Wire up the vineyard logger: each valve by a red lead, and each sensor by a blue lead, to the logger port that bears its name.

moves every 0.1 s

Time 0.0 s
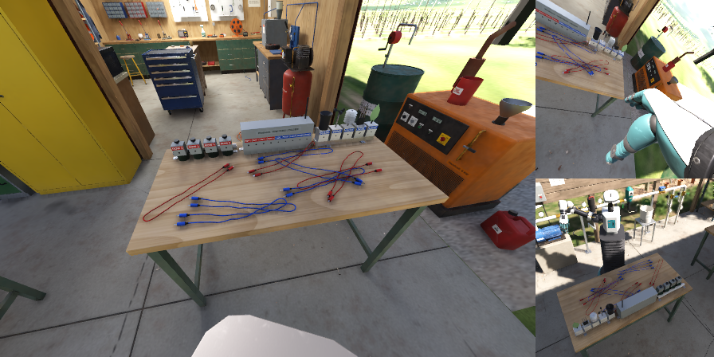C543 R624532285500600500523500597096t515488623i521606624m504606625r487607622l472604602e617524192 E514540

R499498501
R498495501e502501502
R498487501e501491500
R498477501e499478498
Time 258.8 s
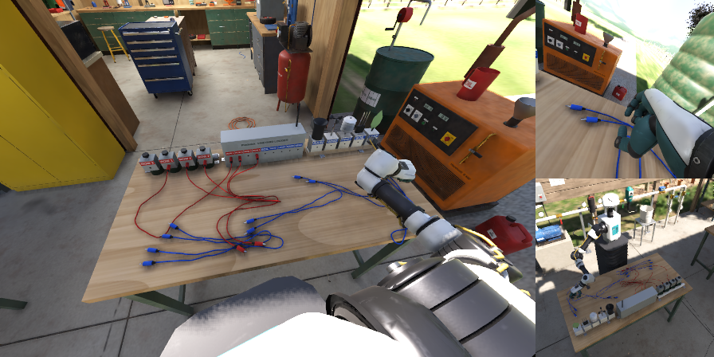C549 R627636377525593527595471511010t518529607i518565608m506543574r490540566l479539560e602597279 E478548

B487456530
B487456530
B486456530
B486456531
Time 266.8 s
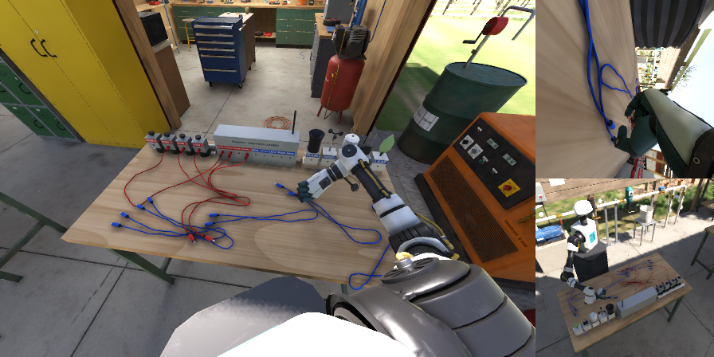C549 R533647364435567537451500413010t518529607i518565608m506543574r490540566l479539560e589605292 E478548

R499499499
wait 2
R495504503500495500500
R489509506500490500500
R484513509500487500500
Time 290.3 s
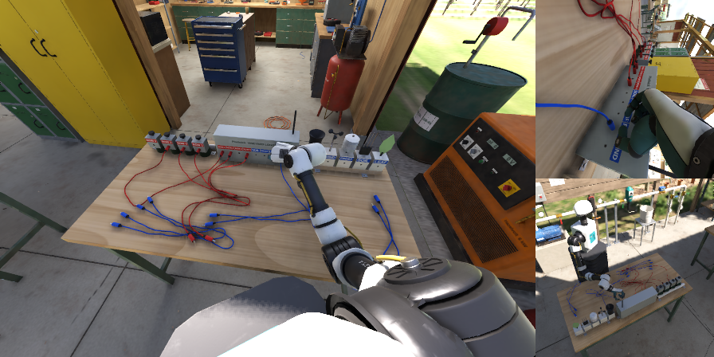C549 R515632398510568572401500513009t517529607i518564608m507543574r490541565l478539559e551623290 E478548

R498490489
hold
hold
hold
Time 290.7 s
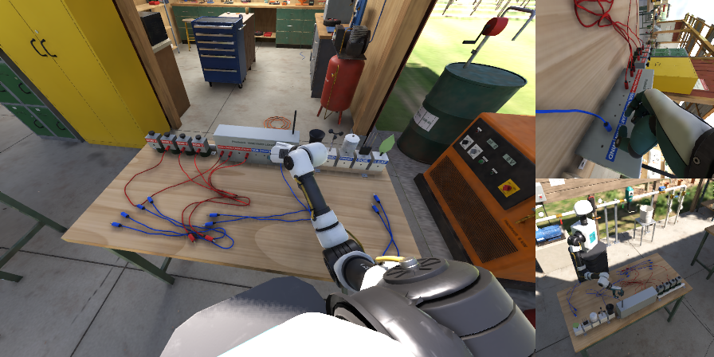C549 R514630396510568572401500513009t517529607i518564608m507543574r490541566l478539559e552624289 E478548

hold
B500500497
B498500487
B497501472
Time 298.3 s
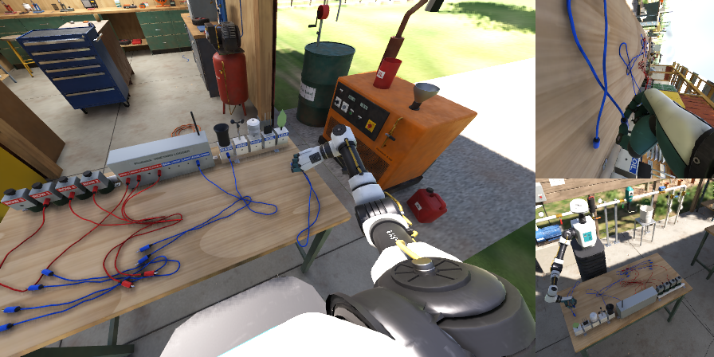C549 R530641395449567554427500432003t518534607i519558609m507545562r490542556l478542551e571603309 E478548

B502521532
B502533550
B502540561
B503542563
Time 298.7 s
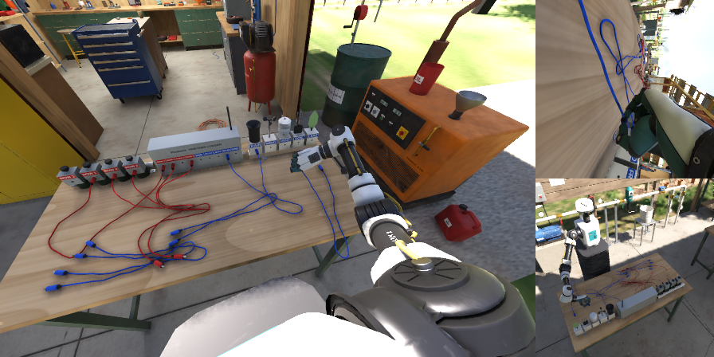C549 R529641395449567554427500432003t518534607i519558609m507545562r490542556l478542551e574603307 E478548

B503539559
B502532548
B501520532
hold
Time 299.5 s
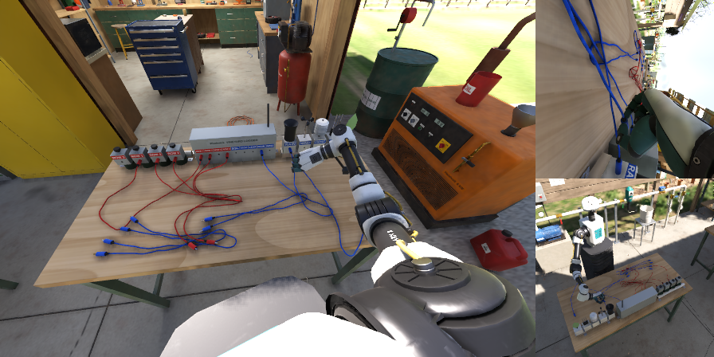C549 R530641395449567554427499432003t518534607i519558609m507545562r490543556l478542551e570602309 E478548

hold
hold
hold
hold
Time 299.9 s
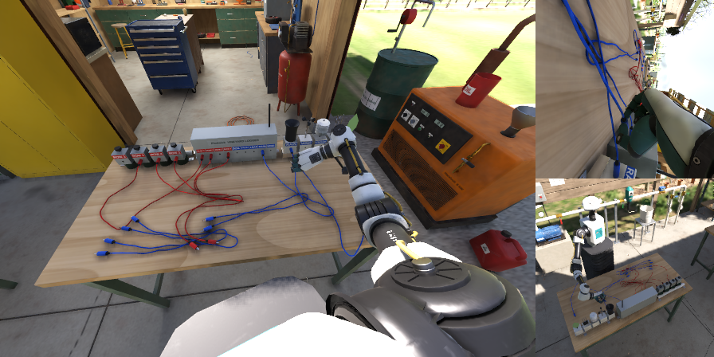C549 R530641395449567554427500432003t518534607i519558609m507545562r490543556l478542551e571603309 E478548

hold
hold
R487497502
R474496504
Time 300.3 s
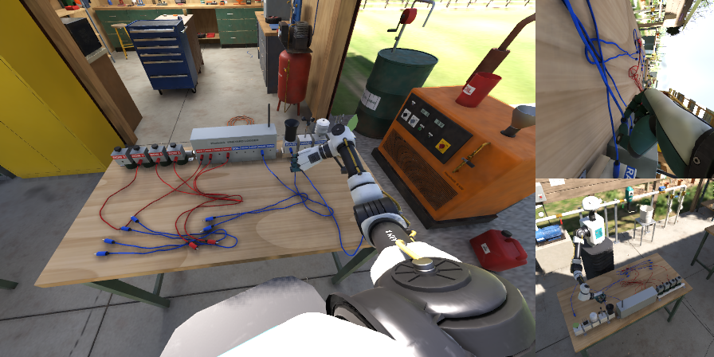C549 R527641396449567554427500432003t518534607i519558609m507545562r490543556l478542551e570603309 E478548

R455496500
R442496493
R431496486501504498500
R430496483503508497500
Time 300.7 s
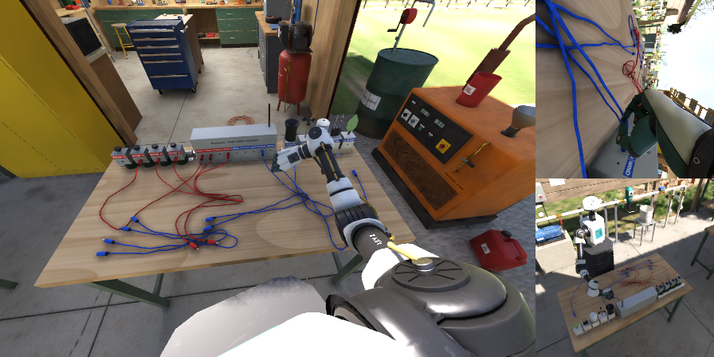C549 R506640394452567556425501434003t518534607i519558609m507545562r490543556l478542551e559609308 E478548

R432497481504511495500
R437497482504513495500t501509495i501490494
R441497484505515494500t501508496i501491495
R448498487505517492500
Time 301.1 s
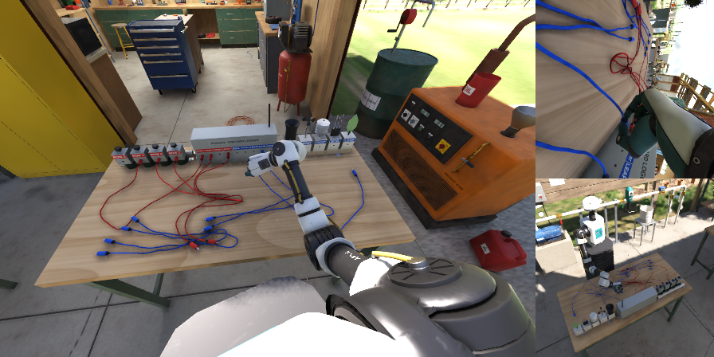C549 R483640388467567567415510448003t518533607i518558609m507545562r490543556l478542551e540620297 E478548

R458499493505520490500t501509496i502490495
R470500502505522489500t501511495i502489494
R491502517505524488500t502513493i503487492
R510504531505523488500t502515492i503486491
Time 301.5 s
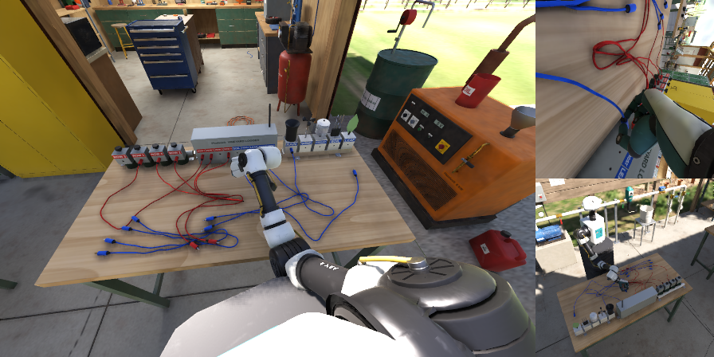C549 R475640391498565576406525476003t518533607i518558609m507545562r490543556l478542551e517621289 E478548

R524504543504520490500t502516491i503484490
R527504545503514492500t502518490i504483489
R523503541502508495500
R516502531
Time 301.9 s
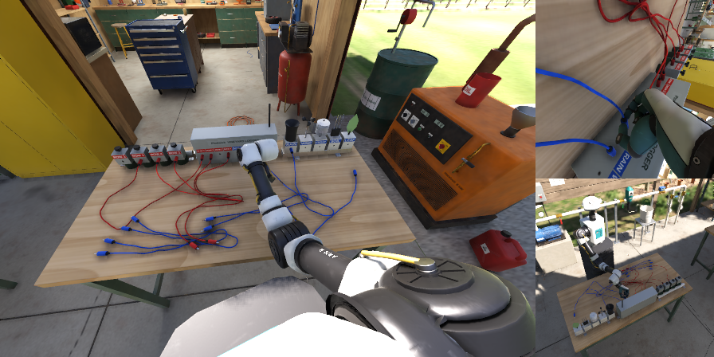C549 R484643407516562577406534492003t518533607i518558609m507545562r490543556l478542551e516615297 E478548

R508500517t502518489
Rt502516490i503485490
R501498499t501512493i502489493
Rt501509495i502491495
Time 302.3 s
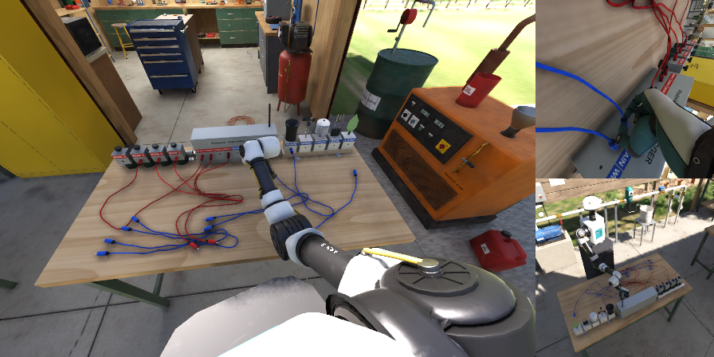C549 R486643410516561577406534493003t518533607i518558609m507545562r490543556l478542551e517612301 E478548

hold
hold
R499499502498498500500
R498499505497496500500
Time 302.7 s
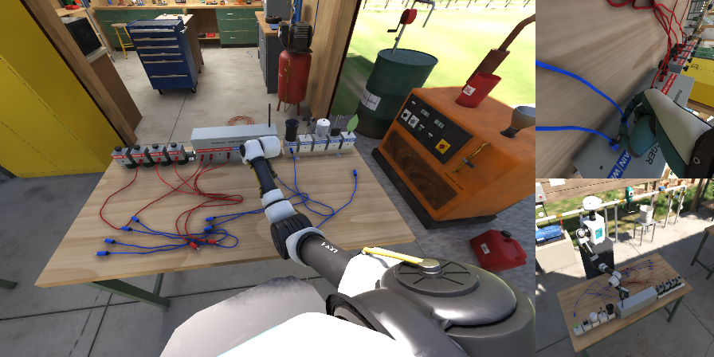C549 R485643411515563577406534491003t518533607i519558609m507545562r490543556l478542551e517612302 E478548

R499498506497496499500
R499499504
R499498504
R499498503
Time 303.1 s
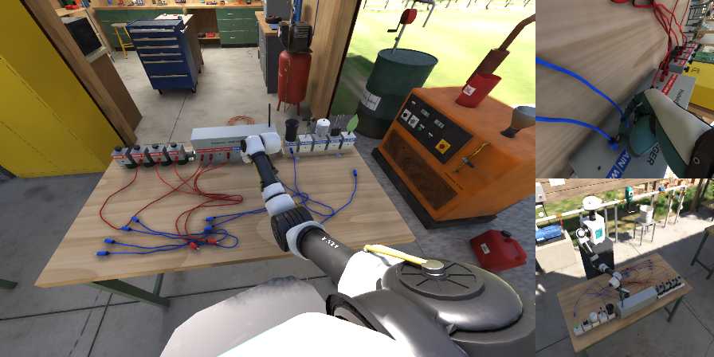C549 R485643413514564576407535487003t519533606i519558609m507545562r490543556l478542551e517609305 E478548

R499497503
Rt501508496
hold
Rt501509496
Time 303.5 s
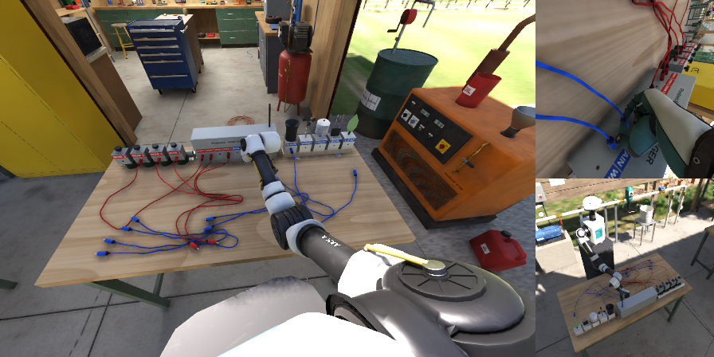C549 R485643414513564576407535487003t518533606i519558609m507545562r490543556l478542551e517608306 E478548

Rt501508496
hold
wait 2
R500498502t501510495i501490494
R499498504t501512494i501488493
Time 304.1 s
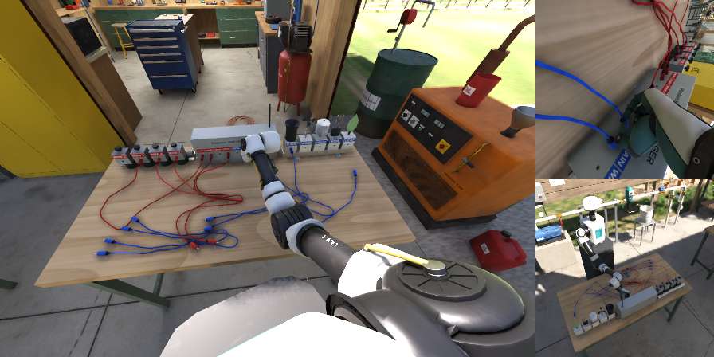C549 R485643414513564576407535487003t518533606i519558609m507545562r490543556l478542551e517608306 E478548

R499497507t501513493i502487492
R499497508t502516491i504484490
R500497509t502518489i504482488
R500497511t501521488i504481487
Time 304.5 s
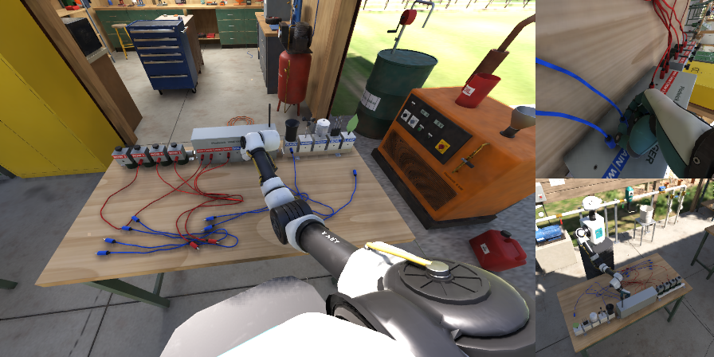C549 R484643417513564575407534487003t520533606i518558608m507545562r490543556l478542551e517606309 E478548

R501498511t501523486i505479485
R501498511t500525484i505477483
R501498510
hold
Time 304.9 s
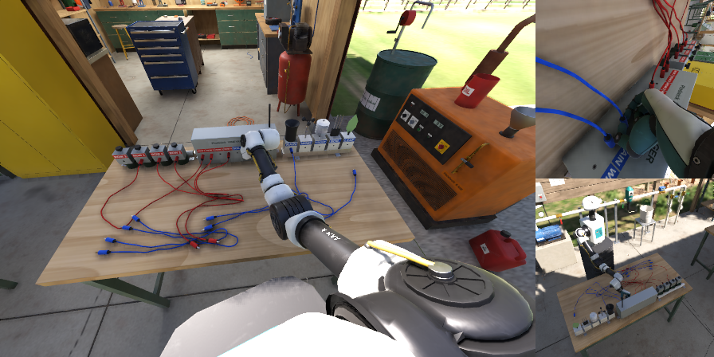C549 R484643419513565575407534487003t521533606i519558608m507545562r490543556l478542551e517604312 E478548

hold
R501498510
R501498511
hold
R501498510
R501499503
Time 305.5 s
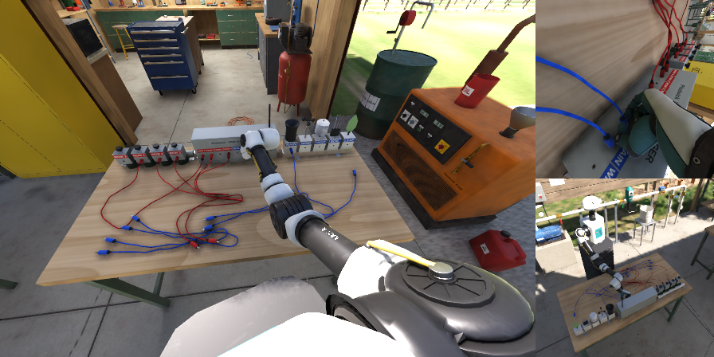C549 R484643419513565575407534487003t521533606i519558607m507545562r490543556l478542551e516603312 E478548

R501499497
R500499496
R500500496t500520488i503482488
Rt500507496i501493496
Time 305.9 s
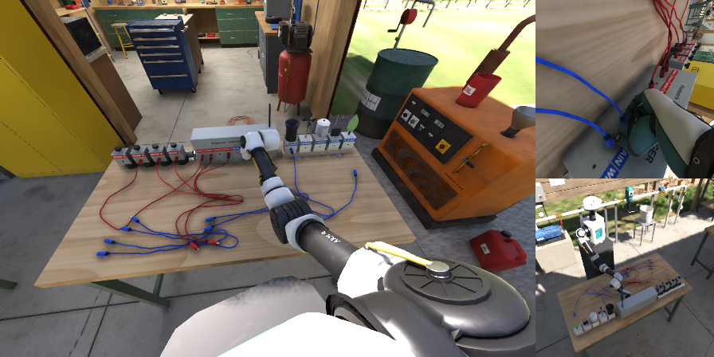C549 R484643416513564576407534487003t520534607i519558608m507545562r490543556l478542551e517605308 E478548

Rt500499500i500501500
R500499497500500500500t501496500i500503500
R500499497t501494500i500505499
Rt501495500
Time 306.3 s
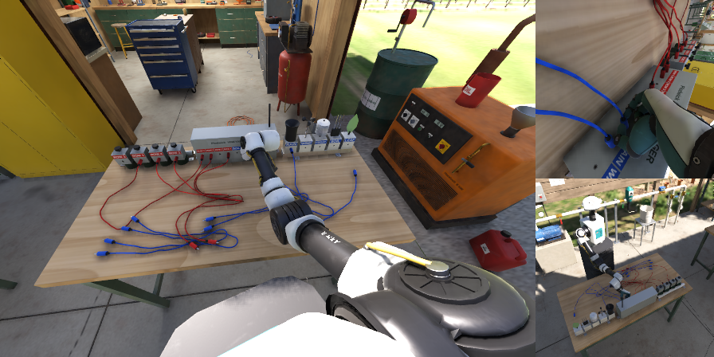C549 R484643416513564576407534487008t520530607i519560608m507545562r490543556l478542551e517606308 E478548

Rt499499500i499504500m500499503r500499502l500499501
Rt498501500i499502500m500498507r500497504l501497503
R499497498m500498507r500499505l501498505
R498492492t498501500m499499507r500499503
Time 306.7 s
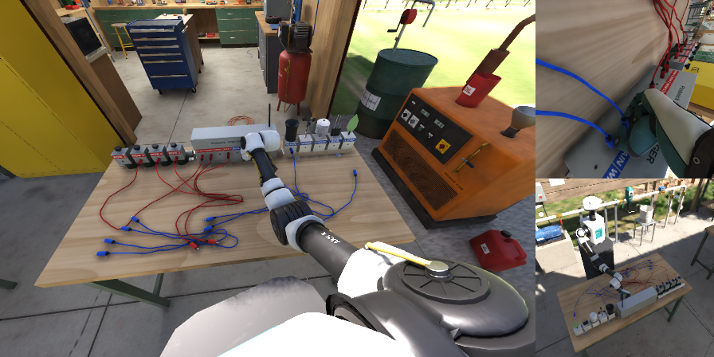C549 R484643416513564576407534488010t519529607i518564608m507543568r490541559l479539554e517606308 E478548

R498487484m499500505r500500502l500500502
R499485472m500500504r500500502l500501503
R501487462r500500502
R502492453r500500502l500500503
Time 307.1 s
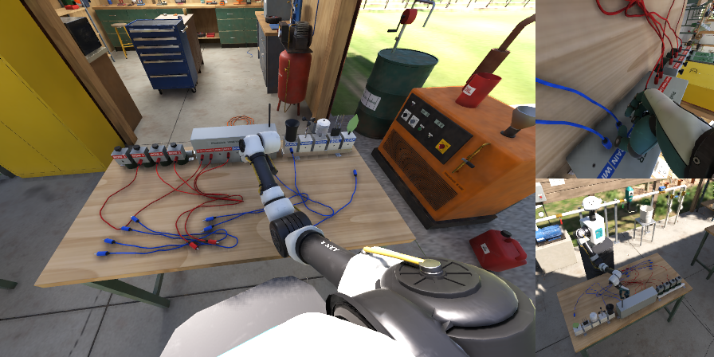C549 R484639407513564576407534487009t518530607i518564608m506543574r490541562l478540557e517612301 E478548

R504495449r500500502
R505498451r500500502
R505499458r500500502
R502499474l501500501
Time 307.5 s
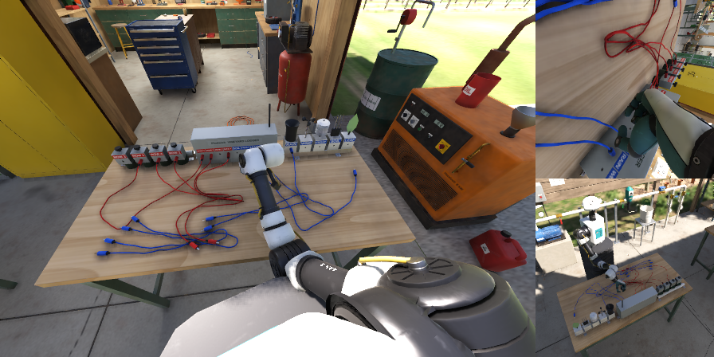C549 R487638390513564576407534487009t518530607i518564608m507543574r490541565l478539559e517622286 E478548

Rr500499501
hold
hold
R500499499
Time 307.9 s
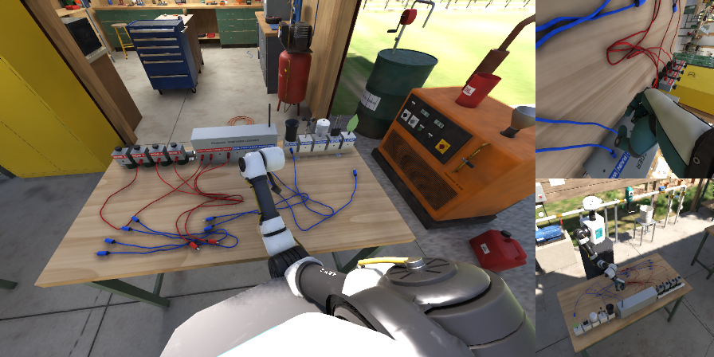C549 R487638387513564576407534487009t518530607i518564608m507543574r490540566l479539560e516622284 E478548

B501497498
B502489492
B505476483
B507463474
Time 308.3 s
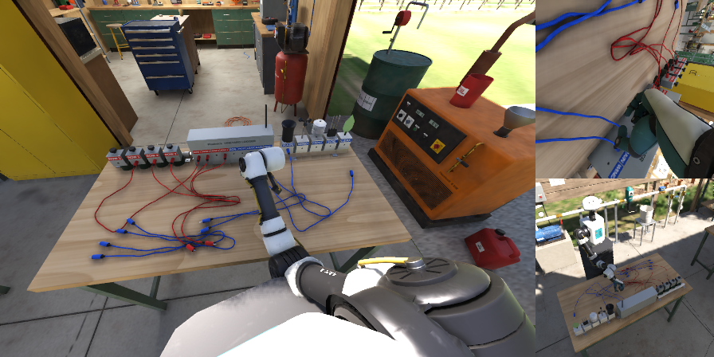C549 R488638388514564576407535488009t518530607i518564608m507543574r490540566l479539560e519623285 E478548

B509452467
B510445462
B510441459
B510441458
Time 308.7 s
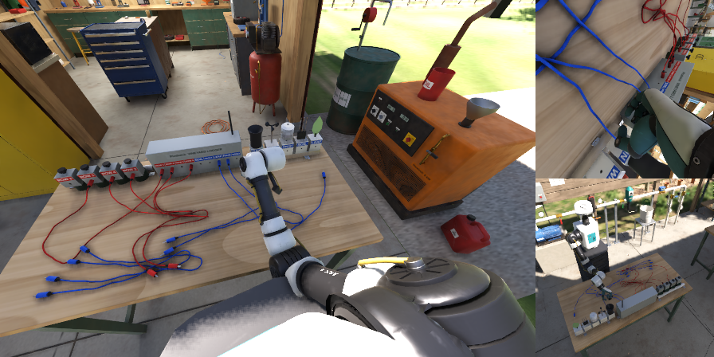C549 R487638387514564576407534488009t518530607i518564608m507543574r490540566l479539560e517623283 E478548

B510443459
B509448462
B508456468
B506467477
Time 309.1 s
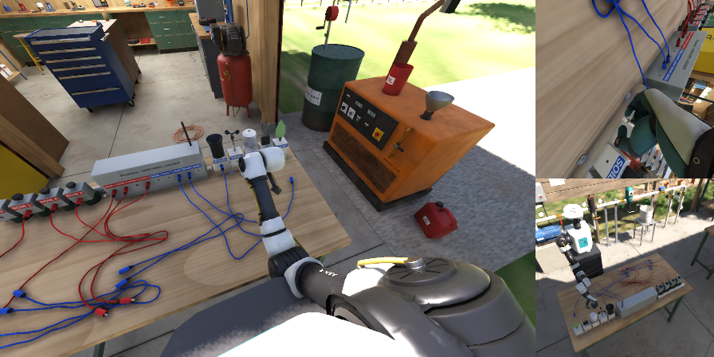C549 R486638386513564576407534487009t518530607i518564608m507543574r490540566l479539560e515623283 E478548

B504480486
hold
hold
hold
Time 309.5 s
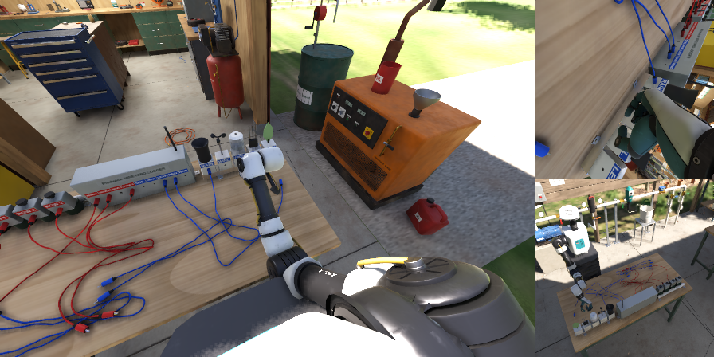C549 R486638386513564576407534487009t518530607i518564608m507543574r490540566l479539560e514622283 E478548

hold
hold
hold
hold
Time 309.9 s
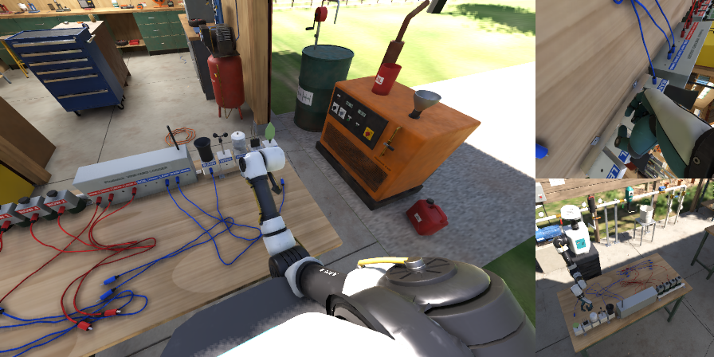C549 R487638387513564576407534488009t518530607i518564608m507543574r490540566l479539560e517623284 E478548

hold
hold
R509499494500500501500
R522500489500501504500
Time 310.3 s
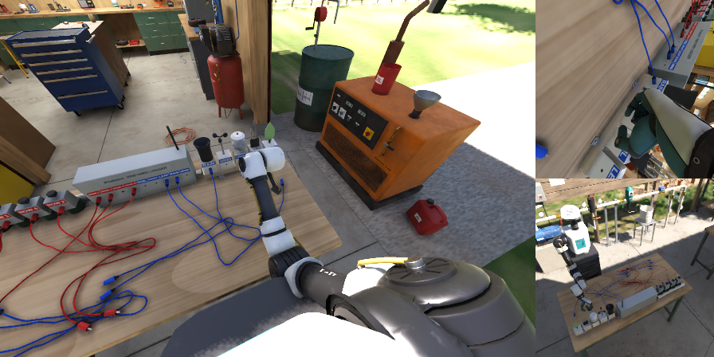C549 R488638387513564576407534487009t518530607i518564608m507543574r490540566l479539560e517623284 E478548

R535501483499502507500
R542501480499502510500
R546501478499502513500
R547502478499502516500
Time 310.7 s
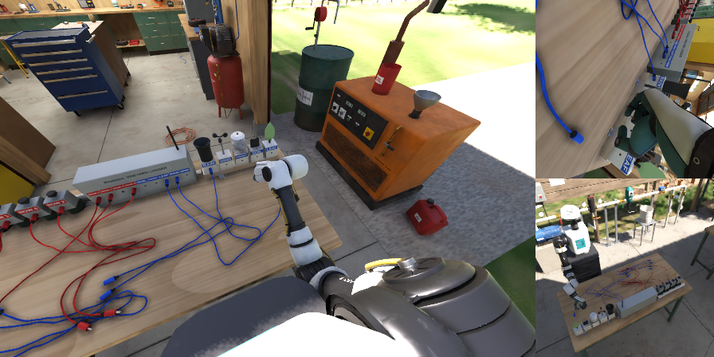C549 R503639380507566575403522490009t518530607i518564608m507543574r490540566l479539560e538629278 E478548

R541504481500503517500
R534508486500503515500
R521514495500502511500
R511517503500501507500
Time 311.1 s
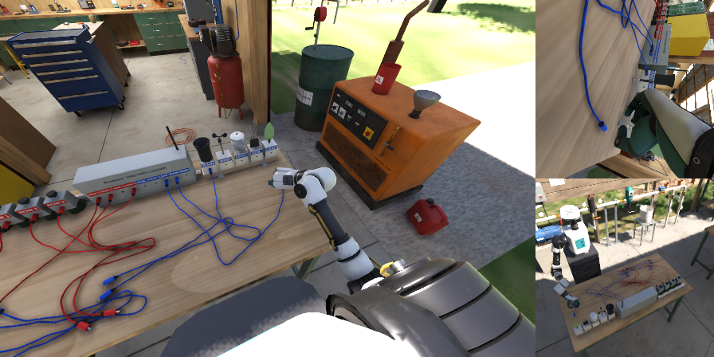C549 R515642375497567574400503493009t518530607i518564608m507543574r490540566l479539560e567627272 E478548

R503513505
R501506503
hold
hold
